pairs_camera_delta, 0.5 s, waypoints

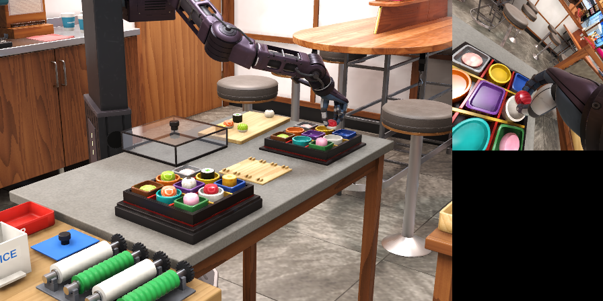R 314 -87 1859, 0 95 33, 80 -20 56, 26, tips 13 20 104, 20 59 105, 5 58 105, -8 34 52, -18 34 47. Base. Camera 607, -1 -95 -32

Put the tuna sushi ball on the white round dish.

position x=+8 y=+8 z=-9 rotation rx=-0.3 ry=+0.0 rz=-0.1 grip=-14 thumb thumb_x=+0 thumb_y=+6 thumb_z=-1 index index_x=+0 index_y=-2 index_z=+0 middle middle_x=+0 middle_y=-3 middle_z=-1 ring ring_x=+0 ring_y=+0 ring_z=+1 little little_x=+0 little_y=+0 little_z=+0 | base forward=-1 left=+0 turn_left=+0.0
